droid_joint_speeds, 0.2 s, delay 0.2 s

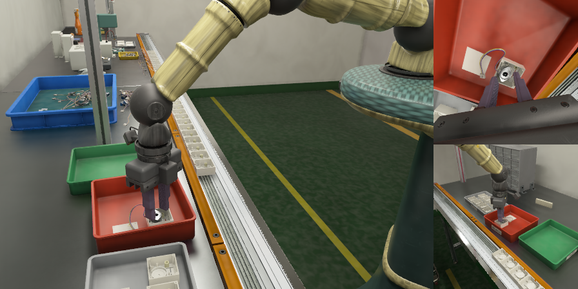R joints -53 73 0 63 0 44 56, 440 501 47, 0 0 -100, -5 -100 0, 31. Torso joints 878. Camera 35 962 476, 45 -78 -42, -86 -51 2

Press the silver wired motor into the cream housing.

[0.01, 0.02, 0.00, -0.02, 0.00, 0.00, -0.01, 1.00, 0.000]
